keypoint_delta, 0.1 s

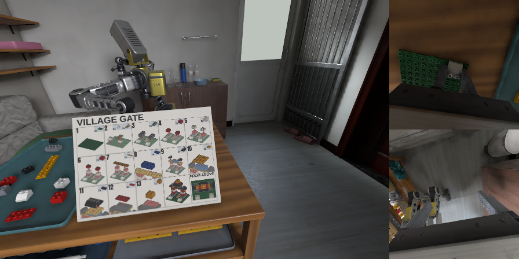R -678 259 1574, 0 100 0, -12 0 99, 110. L -306 406 670, 0 100 0, -99 0 14, 30. Base. Camera 1210, -2 44 90, 100 5 0

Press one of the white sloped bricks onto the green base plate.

R500499499501500500501499500 L500500500510500499490500501 B500500500
